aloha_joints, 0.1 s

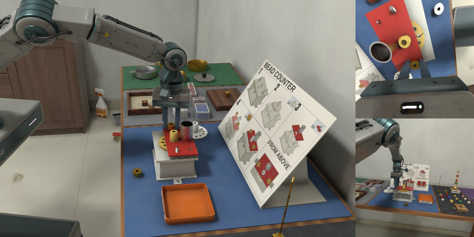R joints 16 53 39 73 -33 66 -65, 684 60 106, 0 0 -100, -100 0 0, 25. Torso joints 470. Camera 799 -837 636, -9 87 -49, 99 12 2
[0.273, 0.919, 0.676, 1.268, -0.580, 1.148, -1.130, 0.23, 0.470]

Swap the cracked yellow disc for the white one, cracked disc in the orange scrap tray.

[0.319, 0.951, 0.775, 1.269, -0.666, 1.178, -1.589, 0.13, 0.470]
